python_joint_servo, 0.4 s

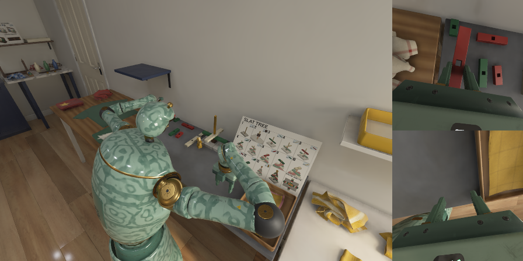R joints 140 65 -105 139 -107 108 -155, 392 -247 102, 0 0 -100, 21 -98 0, 59. L joints 98 102 -72 115 106 -80 47, 494 526 97, 49 7 -87, 14 -99 0, 27. Torso joints 138. Base. Camera -44 -625 789, 50 67 -55, 80 -60 -1
right.servo_j([2.441, 1.139, -1.831, 2.429, -1.861, 1.886, -2.698])
right.gripper.move(0.059)
left.servo_j([1.719, 1.772, -1.260, 2.007, 1.855, -1.402, 0.819])
left.gripper.move(0.027)
torso.move(0.138)
base.move(0.000, 0.000, 0.000)

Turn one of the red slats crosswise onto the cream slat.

left.servo_j([1.766, 1.601, -1.091, 1.959, 2.085, -1.647, 0.736])
left.gripper.move(0.023)
